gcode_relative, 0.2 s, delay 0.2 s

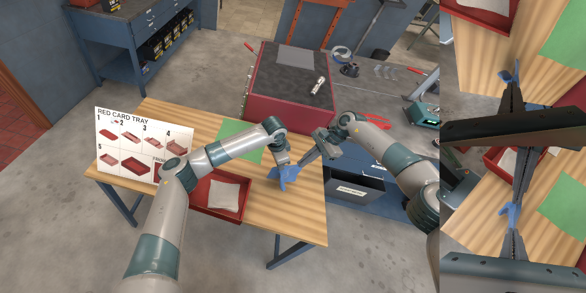R 773 -68 946, -14 29 -95, 88 47 1, 3. L 725 19 945, 17 -36 -92, 89 46 -2, 2. Base. Camera 181 186 1650, 62 12 -78, 29 -95 8

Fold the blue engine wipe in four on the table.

T1 G91 G1 X0.0 Y1.2 Z-1.3 A0.1 B-0.1 C-8.2 S1.1
T2 G91 G1 X14.3 Y4.7 Z-1.7 A0.1 B0.1 C-8.5 S0.0
